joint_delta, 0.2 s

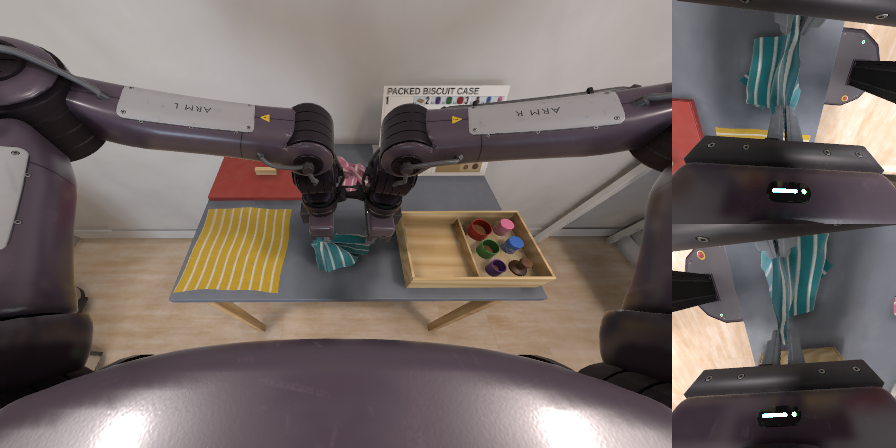R joints 109 31 -111 116 -70 10 84, 408 -83 152, 0 6 -100, 100 -1 0, 9. L joints 107 20 -107 109 -71 11 89, 411 22 151, 0 -6 -100, -100 0 0, 2. Torso joints 730. Base. Head 0 56. Camera 127 0 628, 55 0 -83, 0 -100 0

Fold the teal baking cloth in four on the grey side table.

R540500503498493542500497 L552496490499509549505501 B500500500
